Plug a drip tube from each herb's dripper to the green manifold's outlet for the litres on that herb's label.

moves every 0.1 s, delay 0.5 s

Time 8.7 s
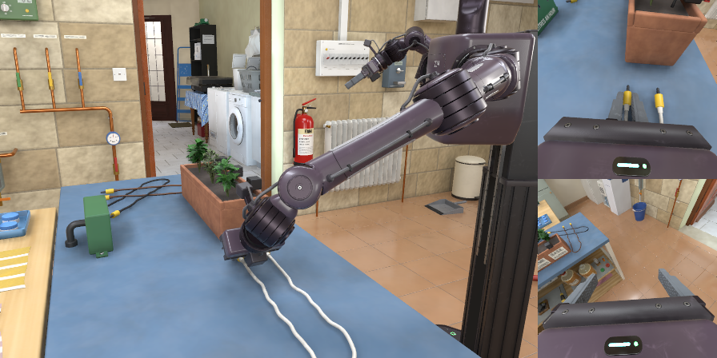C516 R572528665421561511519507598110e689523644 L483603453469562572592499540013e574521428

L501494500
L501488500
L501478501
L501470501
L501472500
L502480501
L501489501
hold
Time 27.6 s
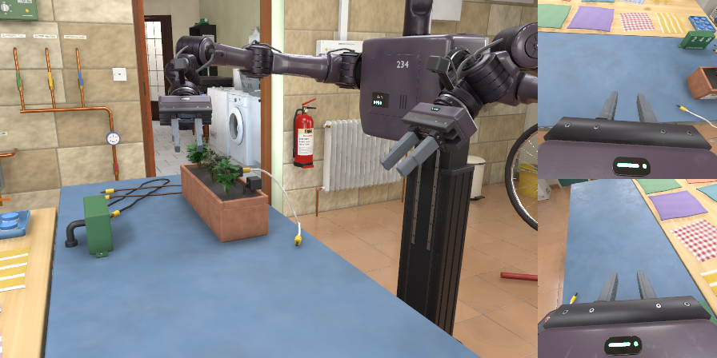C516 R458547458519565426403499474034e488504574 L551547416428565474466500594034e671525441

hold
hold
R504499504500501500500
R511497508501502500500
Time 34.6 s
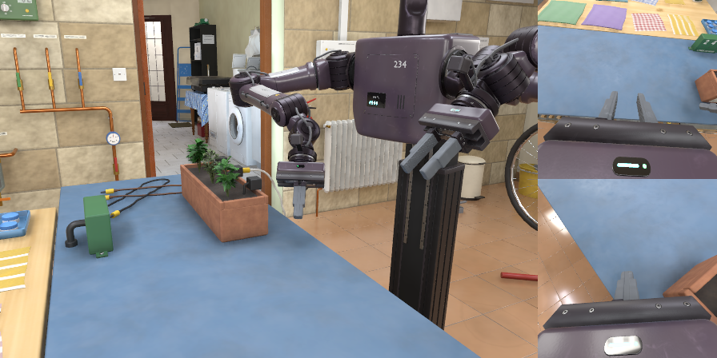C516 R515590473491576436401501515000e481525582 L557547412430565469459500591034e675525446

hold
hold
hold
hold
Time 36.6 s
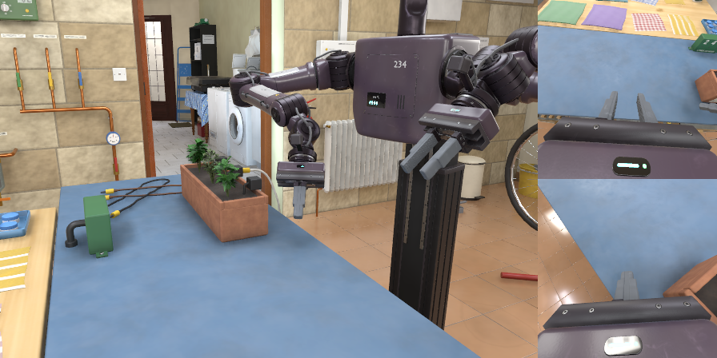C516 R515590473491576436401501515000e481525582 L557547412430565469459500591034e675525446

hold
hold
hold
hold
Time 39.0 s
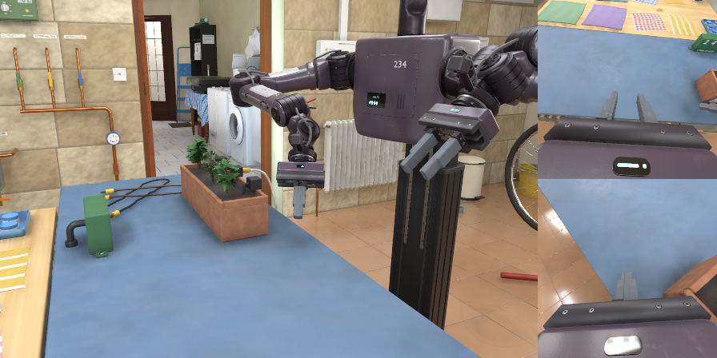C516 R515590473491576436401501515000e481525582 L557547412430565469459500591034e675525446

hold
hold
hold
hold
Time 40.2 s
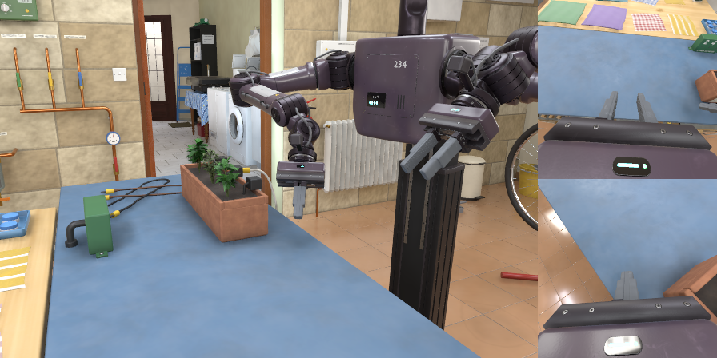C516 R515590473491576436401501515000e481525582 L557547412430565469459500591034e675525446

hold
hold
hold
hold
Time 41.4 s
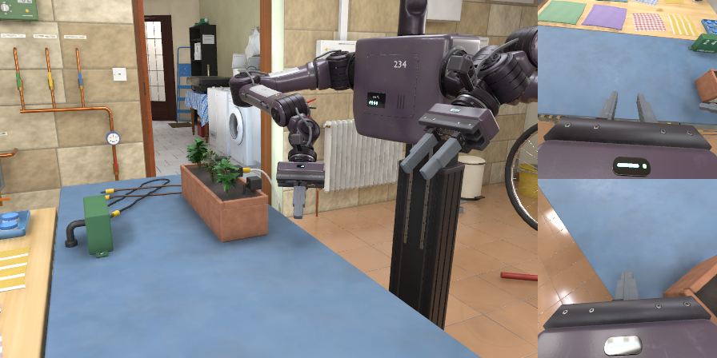C516 R515590473491576436401501515000e481525582 L557547412430565469459500591034e675525446

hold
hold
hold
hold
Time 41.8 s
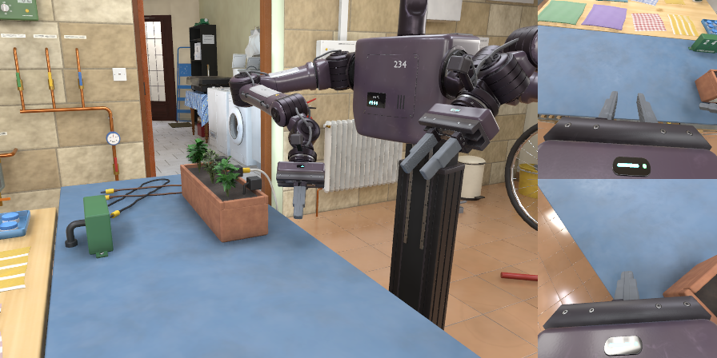C516 R515590473491576436401501515000e481525582 L557547412430565469459500591034e675525446

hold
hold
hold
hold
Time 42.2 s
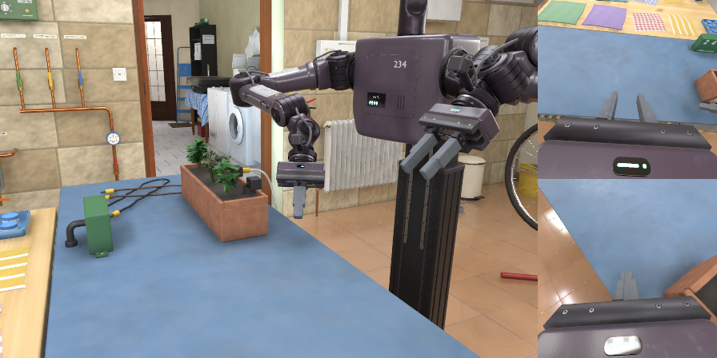C516 R515590473491576436401501515000e481525582 L557547412430565469459500591034e675525446

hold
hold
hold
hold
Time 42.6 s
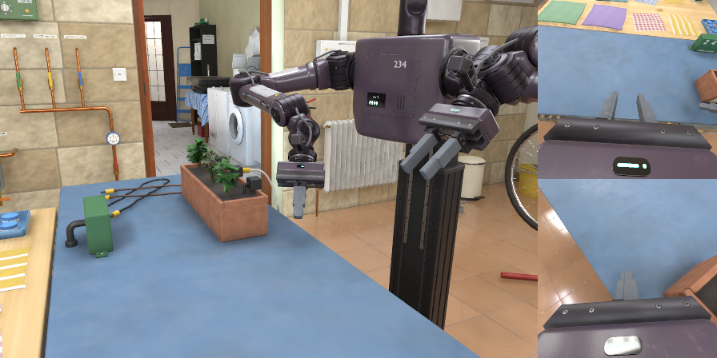C516 R515590473491576436401501515000e481525582 L557547412430565469459500591034e675525446

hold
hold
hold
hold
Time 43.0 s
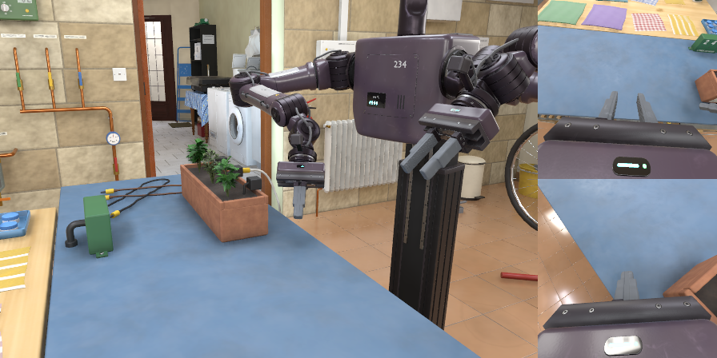C516 R515590473491576436401501515000e481525582 L557547412430565469459500591034e675525446

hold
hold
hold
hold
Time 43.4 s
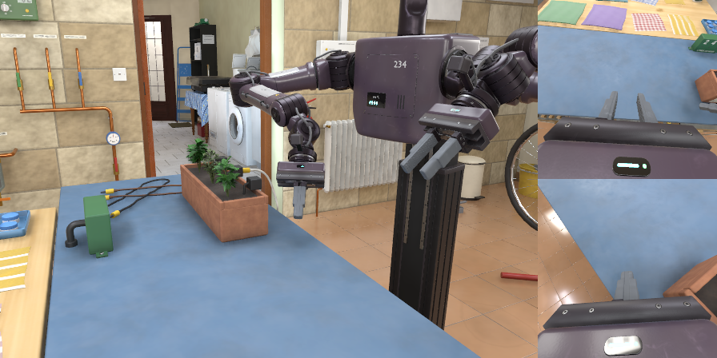C516 R515590473491576436401501515000e481525582 L557547412430565469459500591034e675525446

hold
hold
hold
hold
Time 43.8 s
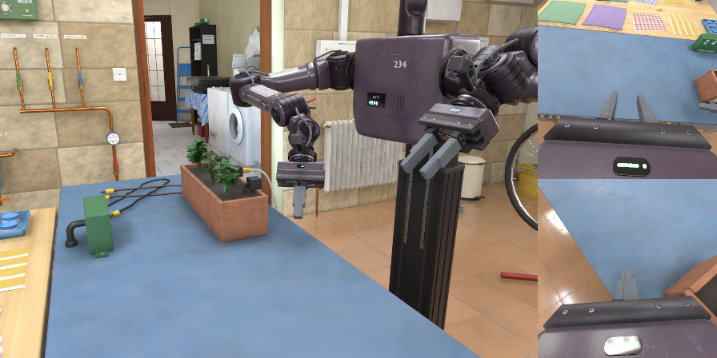C516 R515590473491576436401501515000e481525582 L557547412430565469459500591034e675525446

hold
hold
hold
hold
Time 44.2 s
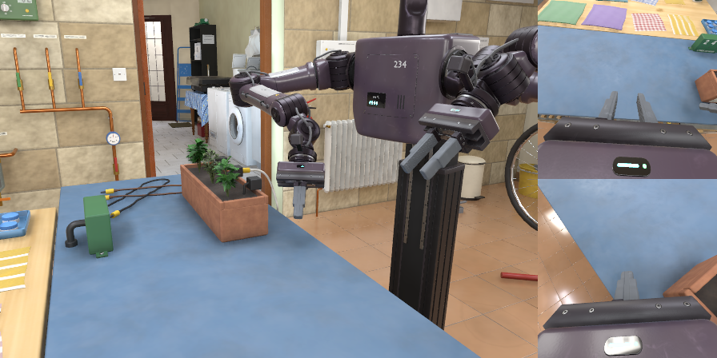C516 R515590473491576436401501515000e481525582 L557547412430565469459500591034e675525446

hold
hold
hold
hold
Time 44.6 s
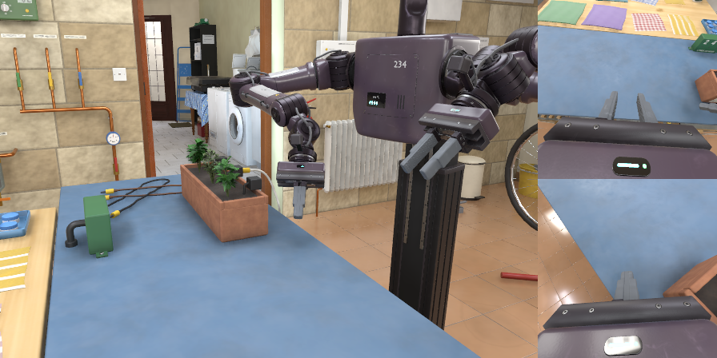C516 R515590473491576436401501515000e481525582 L557547412430565469459500591034e675525446

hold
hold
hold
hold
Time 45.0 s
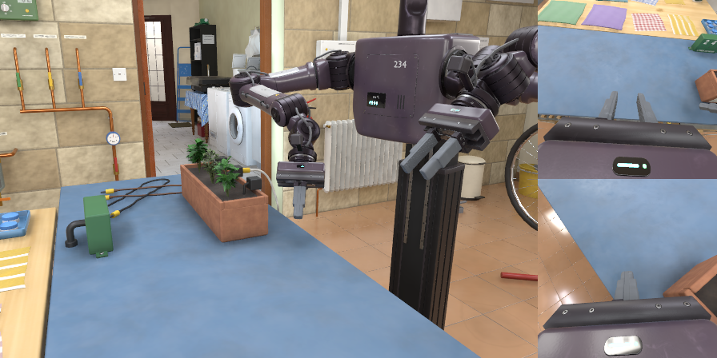C516 R515590473491576436401501515000e481525582 L557547412430565469459500591034e675525446

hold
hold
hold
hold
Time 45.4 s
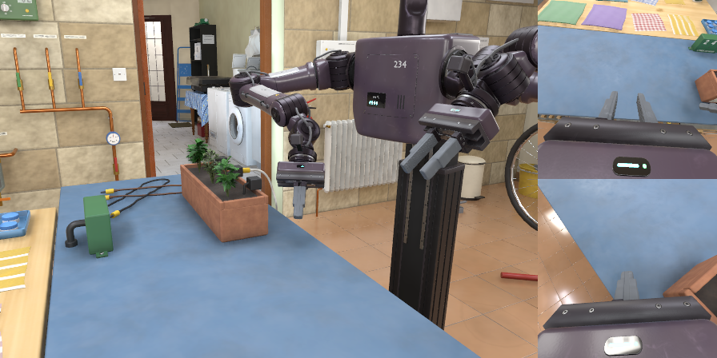C516 R515590473491576436401501515000e481525582 L557547412430565469459500591034e675525446

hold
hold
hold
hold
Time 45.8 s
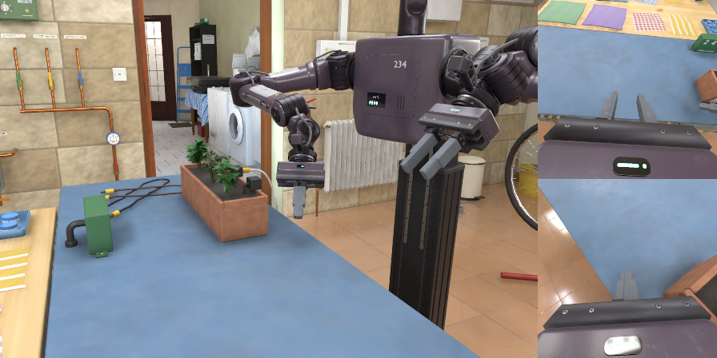C516 R515590473491576436401501515000e481525582 L557547412430565469459500591034e675525446

hold
hold
hold
hold
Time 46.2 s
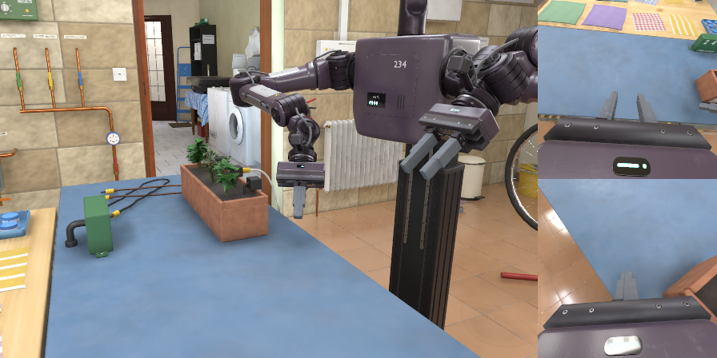C516 R515590473491576436401501515000e481525582 L557547412430565469459500591034e675525446

hold
hold
hold
hold
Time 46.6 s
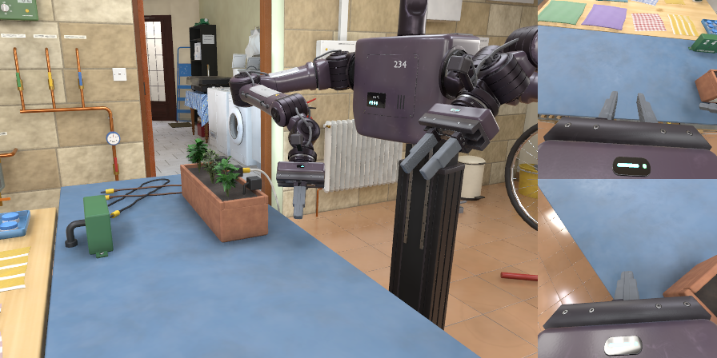C516 R515590473491576436401501515000e481525582 L557547412430565469459500591034e675525446

hold
hold
hold
hold
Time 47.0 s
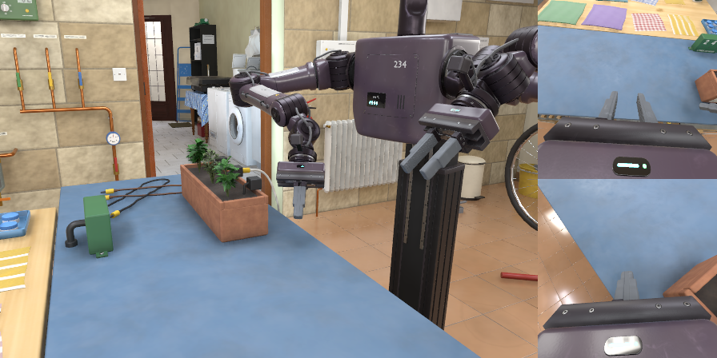C516 R515590473491576436401501515000e481525582 L557547412430565469459500591034e675525446

hold
hold
hold
hold
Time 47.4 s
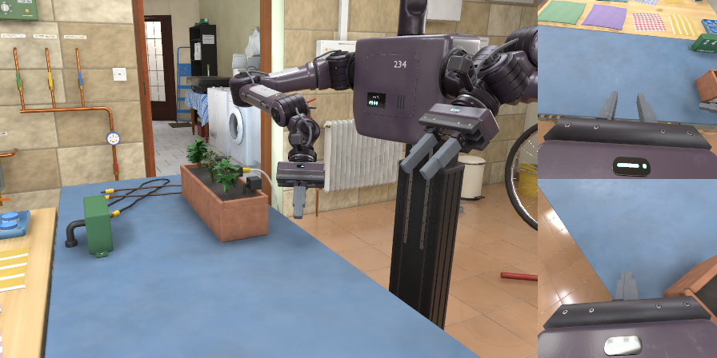C516 R515590473491576436401501515000e481525582 L557547412430565469459500591034e675525446

hold
hold
hold
hold
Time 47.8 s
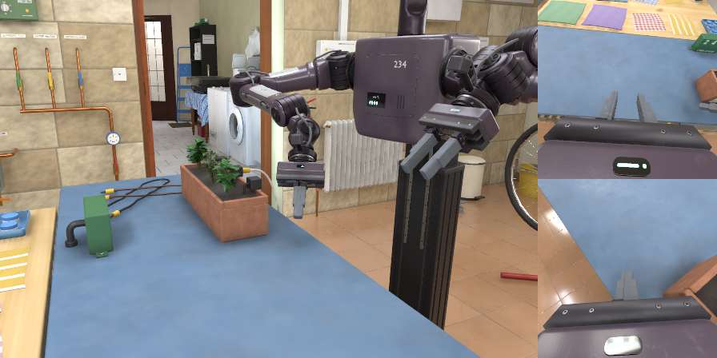C516 R515590473491576436401501515000e481525582 L557547412430565469459500591034e675525446

hold
hold
hold
hold
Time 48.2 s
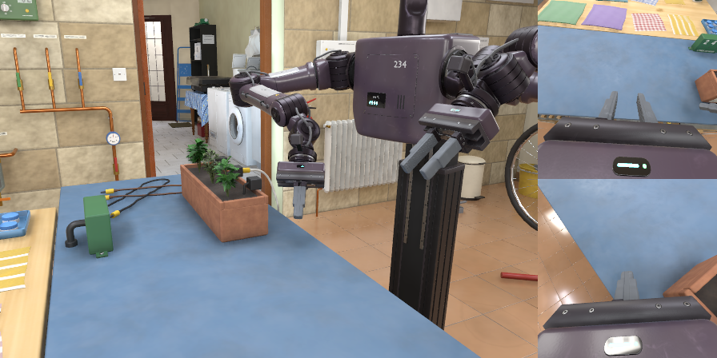C516 R515590473491576436401501515000e481525582 L557547412430565469459500591034e675525446

hold
hold
hold
hold
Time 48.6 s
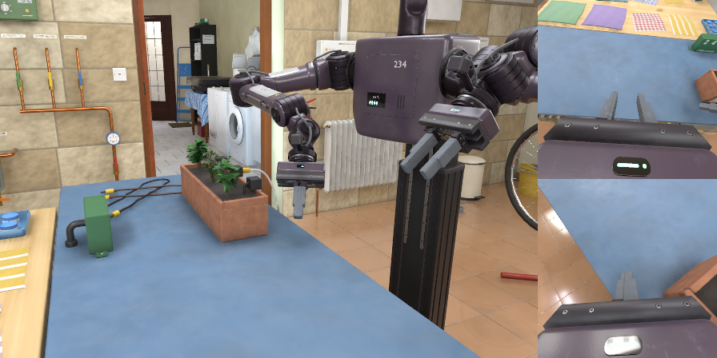C516 R515590473491576436401501515000e481525582 L557547412430565469459500591034e675525446

hold
hold
hold
hold
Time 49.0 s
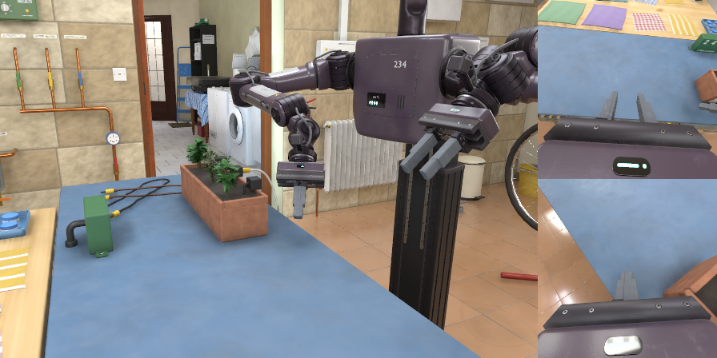C516 R515590473491576436401501515000e481525582 L557547412430565469459500591034e675525446

hold
hold
hold
hold
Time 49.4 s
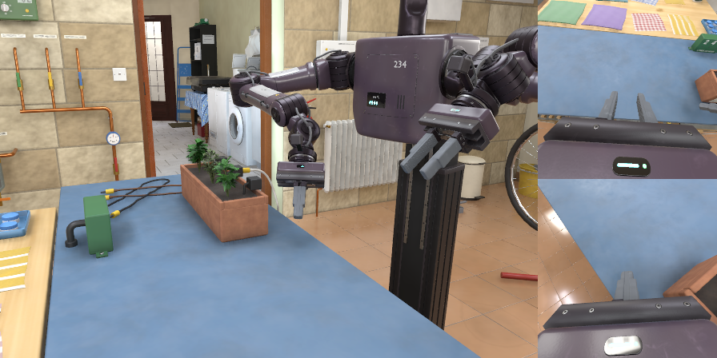C516 R515590473491576436401501515000e481525582 L557547412430565469459500591034e675525446

hold
hold
hold
hold
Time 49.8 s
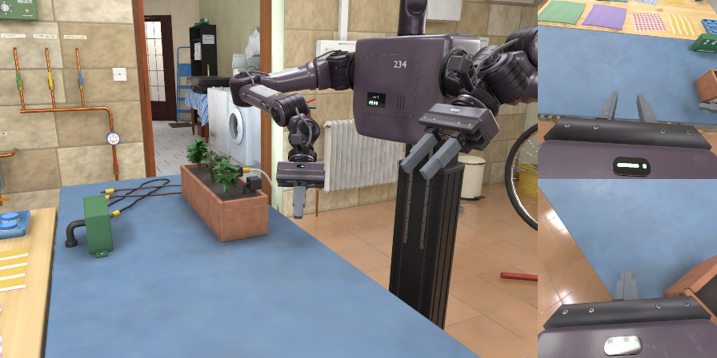C516 R515590473491576436401501515000e481525582 L557547412430565469459500591034e675525446

R503498500499501499540 L500497502
R508498499498503497540 L500494502
R515498498498506493540 L501489501e499490497
R520497497497509490540 L501485501
R524497495496511489540 L501482502
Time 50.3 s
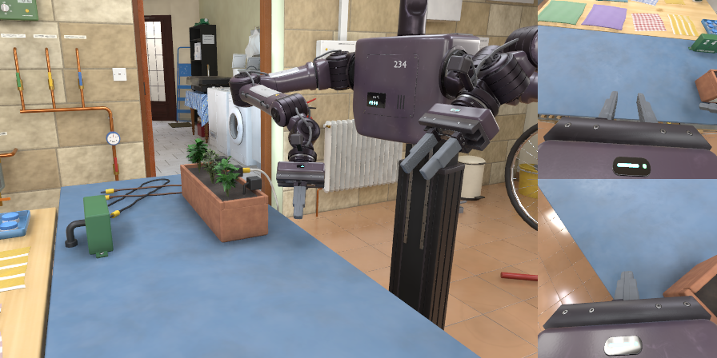C516 R515590473491576436401501515000e481525582 L557547412430565469459500591034e675525446

R527498495495511488529 L500478502
R528499496495511487500 L500475501
R526500497496512486500 L500474502
R525502497496512486500 L500474502
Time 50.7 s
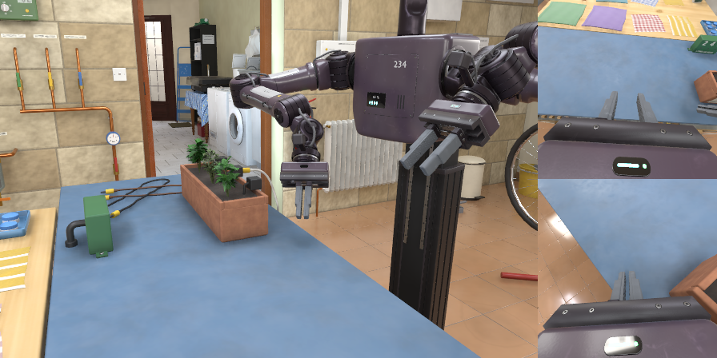C516 R520589472492575434403509522020e482527580 L557544412430565469459500591034e674522445

R524504498496511486500 L500475501
R524506500496511486500 L500475502
R522508501496511486500 L500476502
R520510503497511486500 L500480502
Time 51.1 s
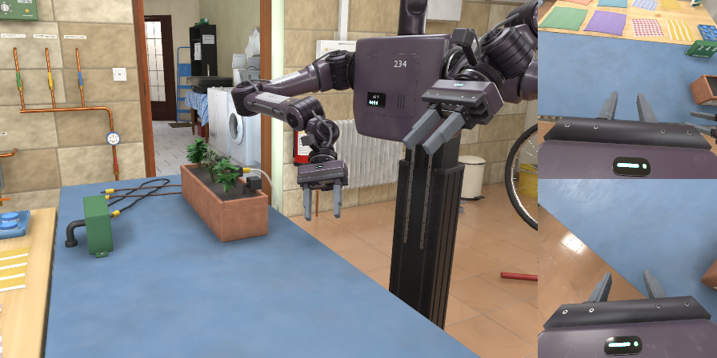C516 R530589470494572431410526535056e483532577 L557536412430565469459500591034e673518443

R518512505497511486500 L500484502
R517516507497511486500 L500488501
R514519509497512487500 L500492501
R511521511497512487500
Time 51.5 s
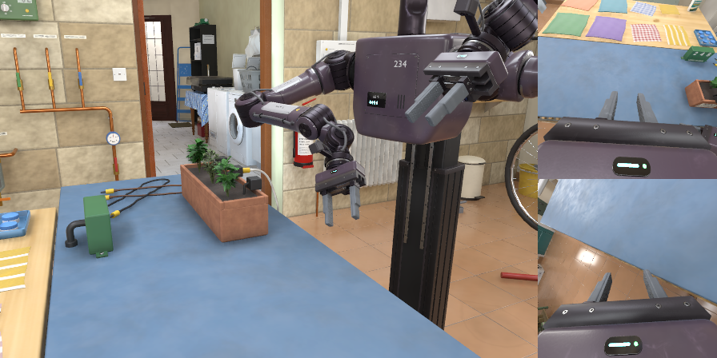C516 R540591469497569428426546548056e487540574 L557525412430565469459500591034e670513441

R509524513497512487500
R506527515496513487500e504508507
R503529517497513487500e505509507
R500529520497513488500
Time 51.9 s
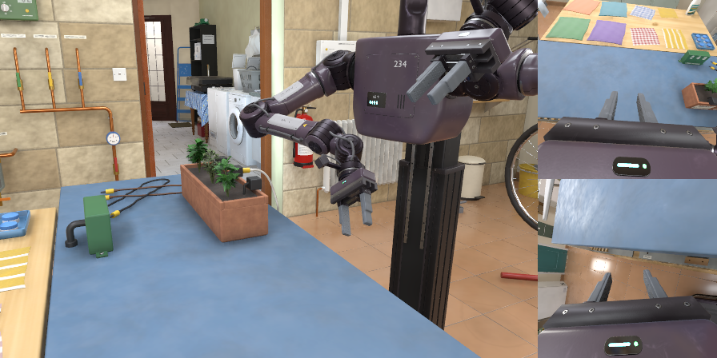C516 R550598470499566425450564558056e491550578 L557518412430565469459500591034e669508439

R498530522497514489500
R496532523496514489500
R495532523496514489500
R493532524497514489500
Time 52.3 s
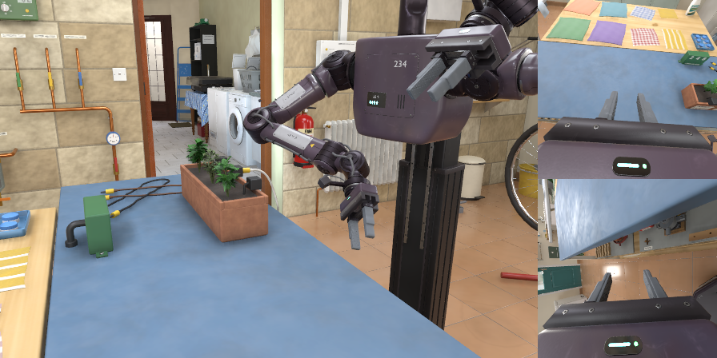C516 R553607475497564423472573562056e492553580 L557517412430565469459500591034e669508439

R492531525497514489500
R492530526496515489500
R491530526496515489500e514512514
R491529526496514490500e513510512
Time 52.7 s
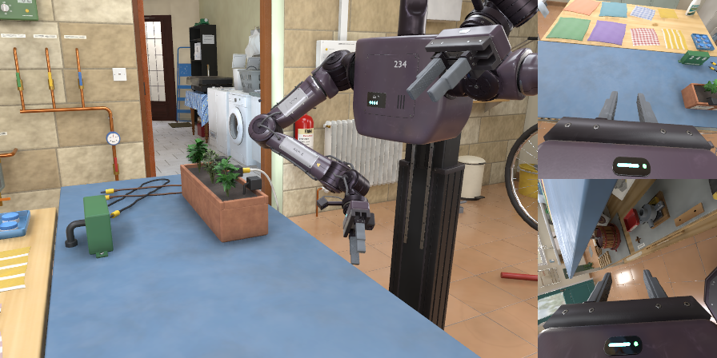C516 R552623485492561421502579561056e498561587 L557517412430565469459500591034e668508439

R490528525496514490500e513510513
R489527526496515490500e514510514
R489526526496515490500e514508513
R489525525496515490500
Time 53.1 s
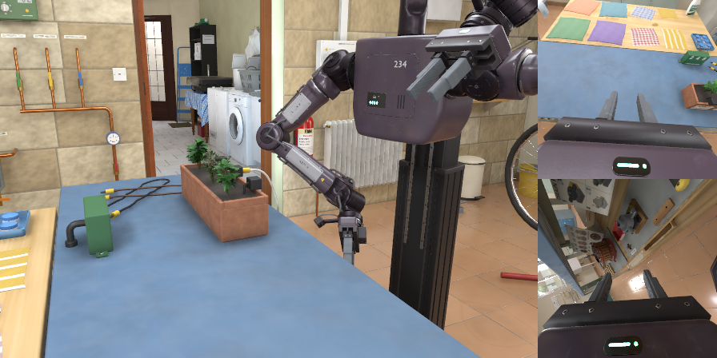C516 R549635495486559421525580555056e503565594 L557517412430565469459500591034e668508439

R489524525495514490500
R489523525495514489500
R488522525495515489500
R489521525495514490500
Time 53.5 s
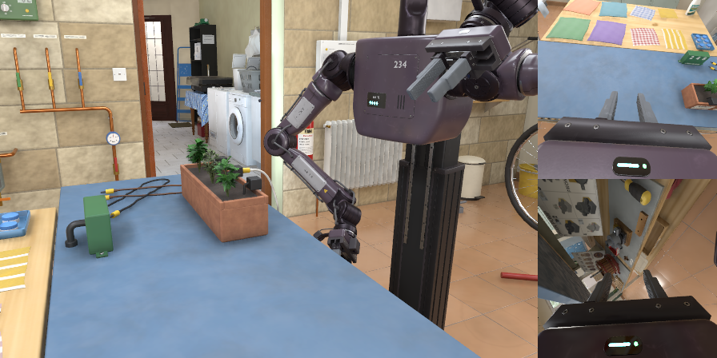C516 R544650507476557422552576540056e510571601 L557517412430565469459500591034e668508439

R489520524495514490500
R488519524495514490500e512505506
R488519524495514490500e511504505
R487518523495514490500e511504506
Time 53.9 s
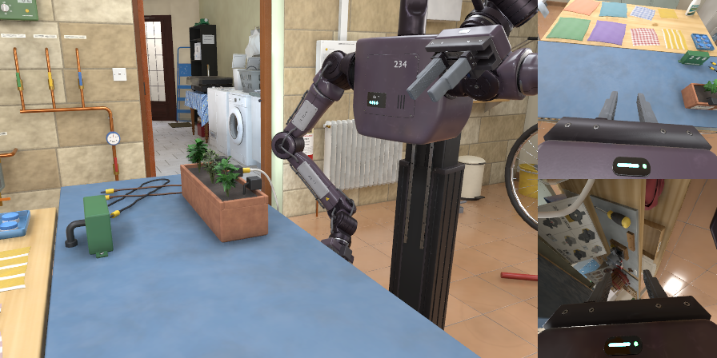C516 R538660518468556424570568521056e517574606 L557517412430565469459500591034e668508439

R488516523494514489500e511503507
R487515523494514489500e510502507
R486515523494514490500e509501506
R486514523495513490500
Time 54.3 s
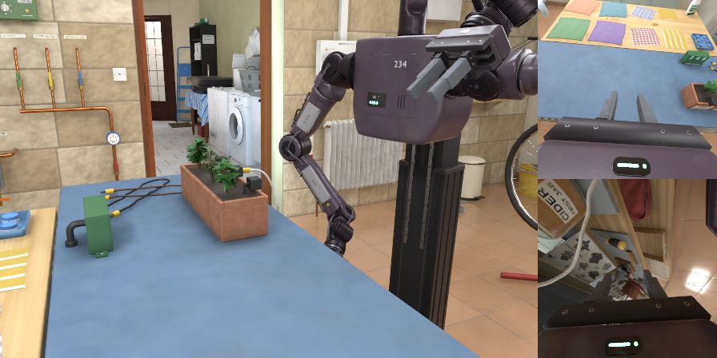C516 R533669528461556427582557499056e522576610 L557517412430565469459500591034e668508439

R486513523495513489500
R484512523495513488500
R482511522495513488500
R480510522495513488500
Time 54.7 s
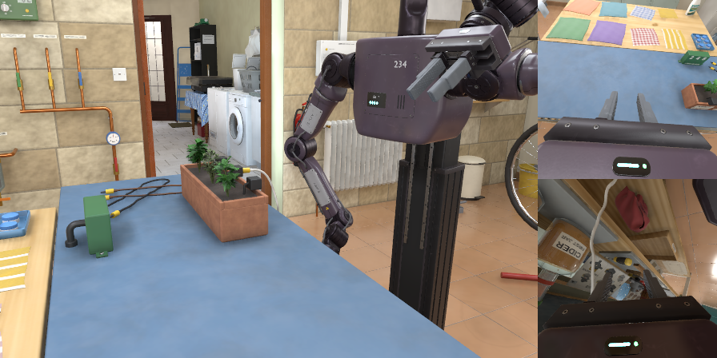C516 R527677538455556431588542476056e527577613 L557517412430565469459500591034e668508439

R479509522496513488500
R479507521497512489500
R481505517497510490500
R485503512498506492500e490493504
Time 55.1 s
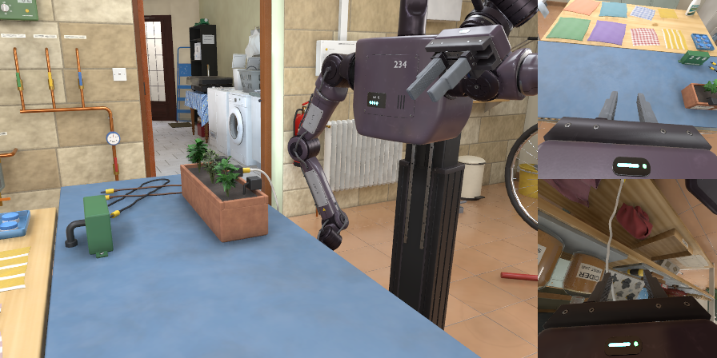C516 R520682548451559436587523456056e529576616 L557517412430565469459500591034e668508439

R491501508500504495500e491494502
R496500504
R499500501
hold
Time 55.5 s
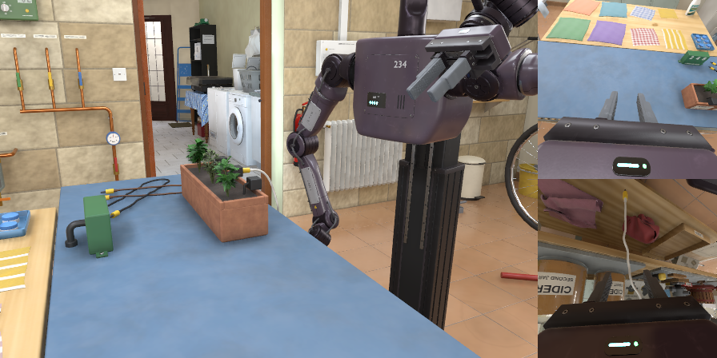C516 R512686556450564441580507441056e527574620 L557517412430565469459500591034e668508439

hold
hold
hold
R500500500
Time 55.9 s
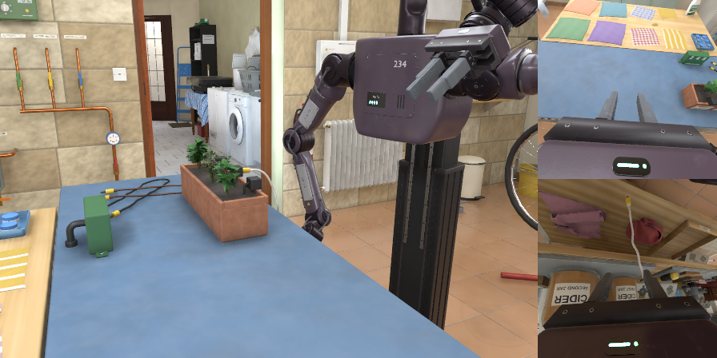C516 R508687560452567444576500435056e524571621 L557517412430565469459500591034e668508439

hold
R500500500
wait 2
R501501500 L501500501
R501504500e499504500 L501503501e499504500
R500508501e499509501 L500508501e499509500
R500513501e499513501 L500513501e499513500
R500517501e499517500 L500516501e500517500
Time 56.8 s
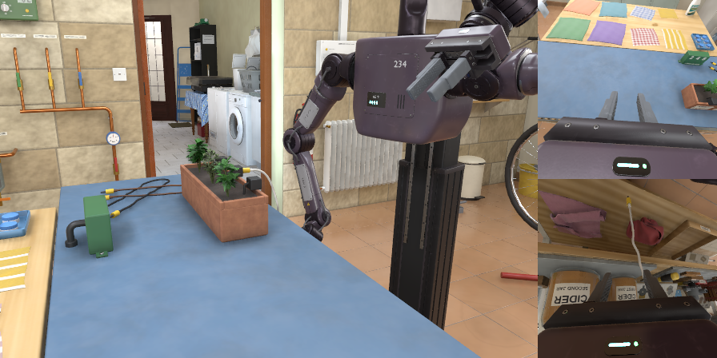C516 R508687560452567444576500435056e525572621 L557517412430565469459500591034e668508439

R500521500e500521499 L501520502e500520500
R500525500e503524497 L501524502e501523500
R501525500e503524497 L501524501e501523501
R500522501e501521499 L501521501e500521500
